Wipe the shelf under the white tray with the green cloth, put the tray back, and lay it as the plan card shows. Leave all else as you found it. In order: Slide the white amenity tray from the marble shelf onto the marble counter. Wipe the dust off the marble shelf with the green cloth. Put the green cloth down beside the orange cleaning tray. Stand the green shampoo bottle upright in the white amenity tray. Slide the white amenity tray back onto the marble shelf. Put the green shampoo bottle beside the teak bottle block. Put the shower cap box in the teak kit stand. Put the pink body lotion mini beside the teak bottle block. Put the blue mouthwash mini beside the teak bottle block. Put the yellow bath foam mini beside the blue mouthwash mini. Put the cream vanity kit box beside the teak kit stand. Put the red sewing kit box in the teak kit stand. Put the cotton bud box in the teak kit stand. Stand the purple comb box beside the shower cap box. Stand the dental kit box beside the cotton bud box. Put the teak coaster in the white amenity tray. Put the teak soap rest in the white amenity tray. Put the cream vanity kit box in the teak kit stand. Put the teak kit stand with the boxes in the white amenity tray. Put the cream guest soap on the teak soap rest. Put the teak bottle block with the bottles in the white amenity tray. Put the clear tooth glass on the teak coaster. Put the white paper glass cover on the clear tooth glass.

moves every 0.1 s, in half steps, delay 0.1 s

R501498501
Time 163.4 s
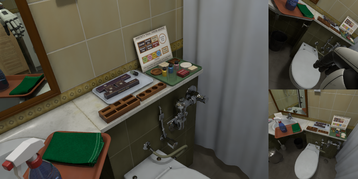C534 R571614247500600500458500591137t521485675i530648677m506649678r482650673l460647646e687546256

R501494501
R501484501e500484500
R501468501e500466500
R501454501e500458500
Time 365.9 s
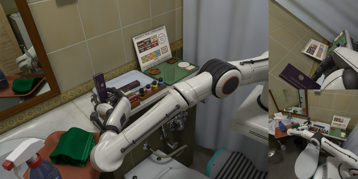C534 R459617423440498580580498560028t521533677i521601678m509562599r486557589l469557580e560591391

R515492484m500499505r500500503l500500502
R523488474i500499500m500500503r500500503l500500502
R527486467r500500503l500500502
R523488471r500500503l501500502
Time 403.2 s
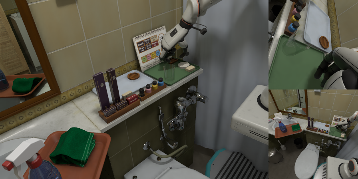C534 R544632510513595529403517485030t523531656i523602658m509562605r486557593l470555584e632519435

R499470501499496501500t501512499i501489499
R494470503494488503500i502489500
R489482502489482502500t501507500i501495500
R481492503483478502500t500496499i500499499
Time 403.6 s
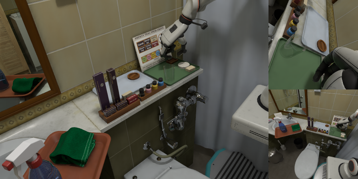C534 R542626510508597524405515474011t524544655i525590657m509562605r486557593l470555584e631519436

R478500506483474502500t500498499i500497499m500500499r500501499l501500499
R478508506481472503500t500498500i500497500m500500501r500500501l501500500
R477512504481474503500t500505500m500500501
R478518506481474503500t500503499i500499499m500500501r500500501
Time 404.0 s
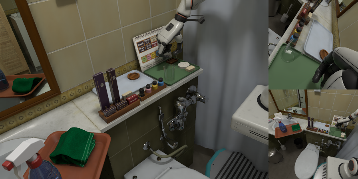C534 R537628511503599514411509456012t524542655i525588657m509562606r486557594l470555584e623522447

R478522506481474503500t501506498i501496498m500500496r499501497l500500498
R481526506484478503500t500499500i500499500m499500500r499500500l500500501
R486528505487482504500t500501500i500498500m500500499r500500499l500500499
R493530501491488502500t500500501i499502501m500500502r500500502l500500501
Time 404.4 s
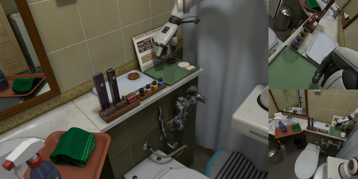C534 R532633511500600503420501440008t524545654i525586656m509561604r486557593l470555584e615529459

R497528500496494501500
R499516499r500500501
R501504499
hold
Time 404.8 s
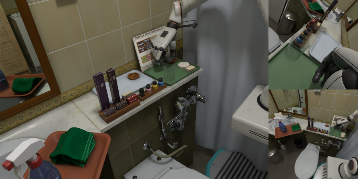C534 R531637511499600501422500438008t525546654i525587656m509561605r486557594l470556584e613531462

hold
R504480504501500501500
R507464510505500503500
R517464531512500511500
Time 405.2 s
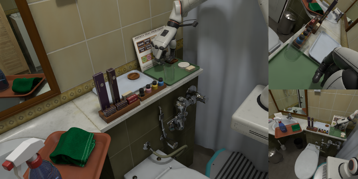C534 R532633513497600504422500438008t525546654i525588657m509561605r486557594l470556584e614529460

R524480551519498515500
R531500561522498518500
R527514557520500517500
R521526538515500511500
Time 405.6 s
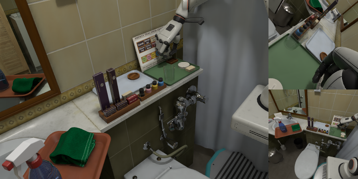C534 R537633527485597518422499437008t525546654i525588657m509561605r486557594l470556584e619528460

R510532518510500505500
R504522504
hold
hold
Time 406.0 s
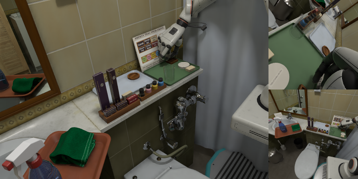C534 R537637528483597520422500437008t525546654i525588657m509561605r486557594l470556584e619528461

R501498499
R501502499501500501500
R501514499
R501526499
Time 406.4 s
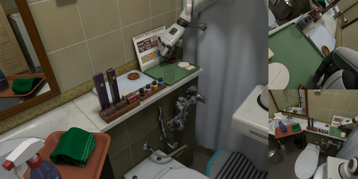C534 R537638528483596521422500437008t525546654i525588657m509561605r486557594l470556584e619528461

R501530499
R501524499
R501514499
hold
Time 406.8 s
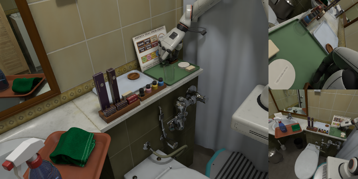C534 R537644528483596521422500437007t524546654i525588657m509561605r486557594l470556584e618530463

R501500499t500500501
hold
Rt500502501i500497500
Rt500504501i501495500
hold
Rt500503501i500495500
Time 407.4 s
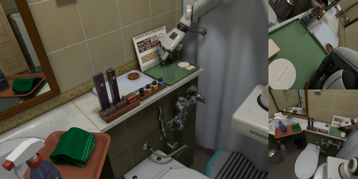C534 R538644528483596521422500437003t524549654i526584657m509561605r486557594l470556584e618530463

Rt500502501i500495500
Rt500502501i500495500
Rt501503501i501495500
Rt501503501i501495500
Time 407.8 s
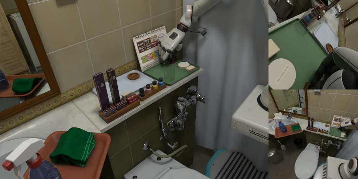C534 R537644528483596521422500437000t524552654i526579657m509561605r486557594l470556584e618530463

Rt500503500i500498499
Rt501504500i500500499
hold
Rt501503501
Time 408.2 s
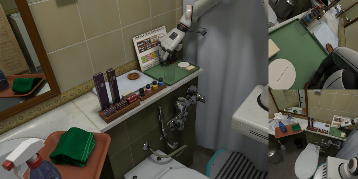C534 R537644528483596521422500437000t524557654i526578657m509562605r486557594l470556584e618530463

Rt500500499i500497498m500500499r500500499
Rt501502498i501494497m500500496r500500496l501501497
Rt501505497i501492496m500499495l501501496
Rm500500495r500500496
Rm500500495r500500496l501501496
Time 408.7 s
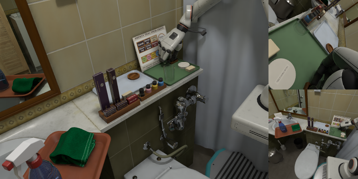C534 R537644528483596521422500437000t524556654i526577656m509561601r486557590l470556581e618530463

Rm500500496r500500496
Rm500500496r500501496l500501497
Rm500500496r500501496l500501497
Rm500500496r500501496l500501497
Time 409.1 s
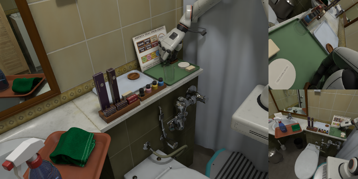C534 R537644528483596521422500437000t524556654i526577656m509562595r486558585l470558576e618530463

R501498499m500500496r499501496l500501497
R501482499
R499464496m500502498r499502498l500501498
R485454481i501495497m500502498
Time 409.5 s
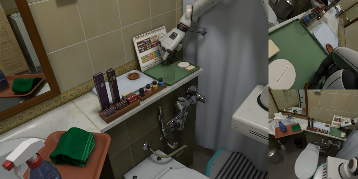C534 R537642528483596521422500437000t524556654i526576656m509562591r486558581l469559574e619529462

R468458464500502500500t501504498i500497499m500502498r500502499
R449468446t501503498i500498499m500501500
R438478434m500500502r500501501l501499501
R435488427t501502499
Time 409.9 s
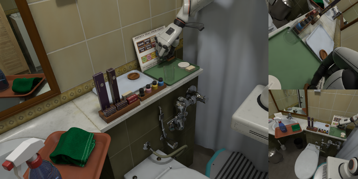C534 R529634519483596521421500438000t524556654i526577656m509564589r486560580l469560573e618526455

R433492426t501503499i501497499
R433496426501502501500t501504498i501496498r500500499
R433498426t501505498m500500499l500500499
R433502426i501495497r500501499
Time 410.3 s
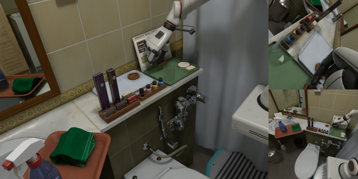C534 R512633501485596522421501439000t524556654i527577657m509564591r486560581l469559573e615525449

R435504427t501506497i501494497
R436510429498502504500m500500499r499501499
R439514432t501507497
R445522439i501493497
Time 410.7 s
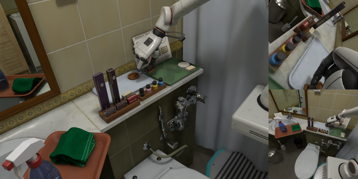C534 R498635485485596522420501440000t524556654i527576657m509564589r485561580l469559573e609526446

R457526452l501501500
R477530475500500503500
R492530491
R501520499
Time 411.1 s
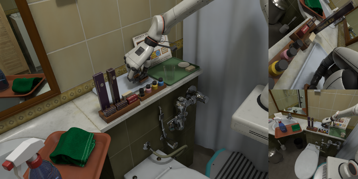C534 R492641479484596522420501440000t524556654i527576657m509564589r485561580l469560572e604528445

Rt501505497i501496497r500500499
Rt501503498i500498498
Rm500500502r500499501l501499501
Ri500497499r500499502l501499502
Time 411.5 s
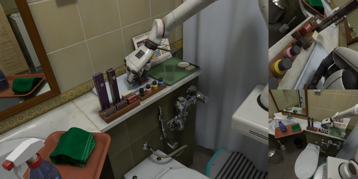C534 R492643479484596522420500440000t524556654i526577657m509564590r485561580l469559573e604528446

Rm500500502
hold
hold
R504498502
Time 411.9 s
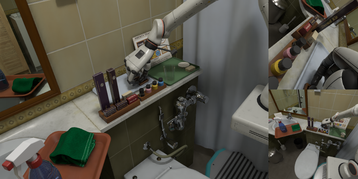C534 R492643479484596522420500440000t524556654i526577657m509564591r485560582l469559574e604528446

hold
hold
hold
hold
hold
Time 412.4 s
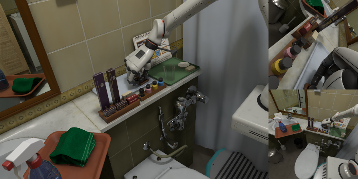C534 R492643479484596522420500440000t524556654i526577657m509564591r485560582l469559574e604528446

hold
R501496499496502498500
R501496501492504497500
R501498501489506494500
R501498501486506494500
R503498500488506495500
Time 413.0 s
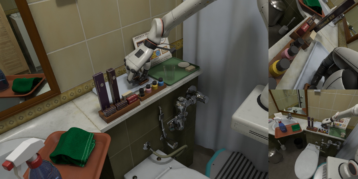C534 R492643479488598515418499443000t524556654i526577657m509564591r485560582l469559574e602530448

R501496501492504497500
R503496500496502498500
hold
hold
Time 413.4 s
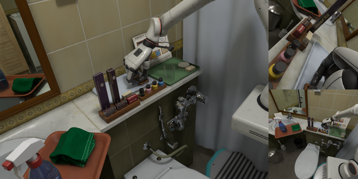C534 R492643479490599511417498445000t524556654i526577657m509564591r485560582l469559574e602530449

hold
R500500500
R500502500
R503502500
R503500500
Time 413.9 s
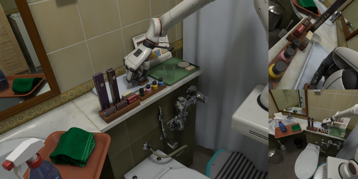C534 R492643479490599511417498445000t524556654i526577657m509564591r485560582l469559574e601530449

hold
hold
hold
Rt500502499i500498499
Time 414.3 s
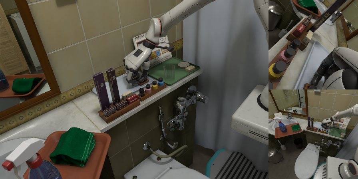C534 R492644479490599511417498445000t524556654i526577657m509564591r485560582l469559574e601530449

Rt500501500i500499500
Rt500499500i500501500
Rt500498500i500502500
R503498500t500497500i500503500
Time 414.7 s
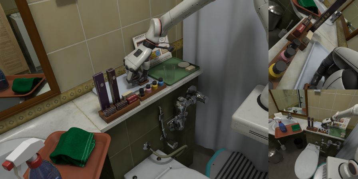C534 R492644479490599511417498445000t524555654i526577657m509564591r485560582l469559574e601530449

Rt500494500i499507499m500500503r500497504l501498503
Rt500496500m500496506r500497505l501497505
Rm500497507r500499504l501497505
Rm500500504r500500503l501498504
